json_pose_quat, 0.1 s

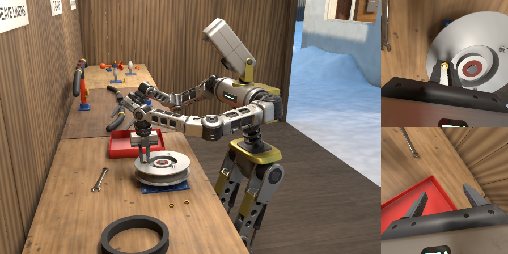R 541 -328 171, 71 5 -71, 59 -60 54, 88. L 547 28 107, 0 -1 -100, -96 26 0, 16. Base. Camera 1026 1362 753, -44 -84 -33, -89 46 0
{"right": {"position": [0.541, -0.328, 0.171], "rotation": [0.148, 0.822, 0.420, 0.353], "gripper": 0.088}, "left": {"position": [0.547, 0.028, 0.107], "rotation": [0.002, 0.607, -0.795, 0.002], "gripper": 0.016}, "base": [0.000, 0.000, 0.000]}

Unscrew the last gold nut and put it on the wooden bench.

{"right": {"position": [0.541, -0.328, 0.170]}, "left": {"position": [0.548, 0.028, 0.107], "rotation": [0.002, 0.765, -0.644, 0.002], "gripper": 0.000}}
